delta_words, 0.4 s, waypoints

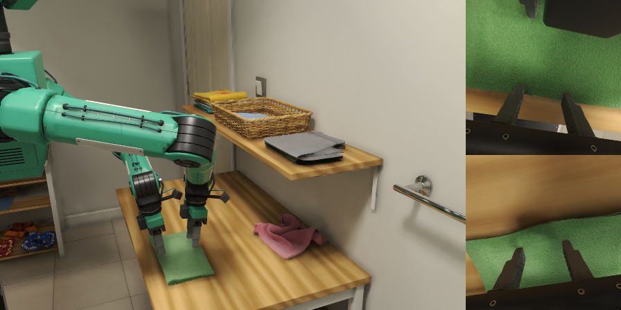R -141 632 1134, -13 99 -5, 36 0 -93, 52. L -239 633 1096, 12 99 5, 37 0 -93, 52. Base. Camera 679, -1 30 95, 100 2 0

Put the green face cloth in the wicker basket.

R right 4 down 24 near 1 L right 2 down 24 B500500500
